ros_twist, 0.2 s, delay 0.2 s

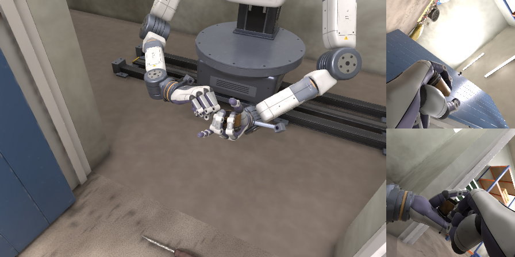R 573 68 285, 36 76 -54, 4 57 82, 0, tips 21 44 80, 16 56 127, 6 44 74, -10 40 67, -22 38 60. L 599 103 358, 31 -17 94, -94 7 32, 13, tips 15 -30 123, 22 -53 99, 3 -62 115, -12 -51 95, -37 -120 88. Base. Camera 1093 230 746, -68 -30 -67, -41 91 1

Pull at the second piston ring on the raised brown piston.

right_twist: {linear: {x: 0.001, y: 0.001, z: -0.025}, angular: {x: 0.00, y: 0.00, z: 0.00}}
right_gripper: {position: 0.000}
right_thumb: {thumb_x: 0.000, thumb_y: 0.000, thumb_z: 0.000}
right_index: {index_x: 0.000, index_y: -0.003, index_z: -0.005}
right_middle: {middle_x: 0.000, middle_y: 0.000, middle_z: 0.000}
right_ring: {ring_x: 0.000, ring_y: 0.000, ring_z: 0.000}
right_little: {little_x: 0.000, little_y: 0.000, little_z: 0.000}
left_twist: {linear: {x: 0.000, y: 0.000, z: 0.000}, angular: {x: 0.00, y: 0.00, z: 0.00}}
left_gripper: {position: 0.000}
left_thumb: {thumb_x: 0.000, thumb_y: 0.000, thumb_z: 0.000}
left_index: {index_x: 0.000, index_y: 0.000, index_z: 0.000}
left_middle: {middle_x: 0.000, middle_y: 0.000, middle_z: 0.000}
left_ring: {ring_x: 0.000, ring_y: 0.000, ring_z: 0.000}
left_little: {little_x: 0.000, little_y: 0.000, little_z: 0.000}
cmd_vel: {linear: {x: 0.000, y: 0.000}, angular: {z: 0.00}}
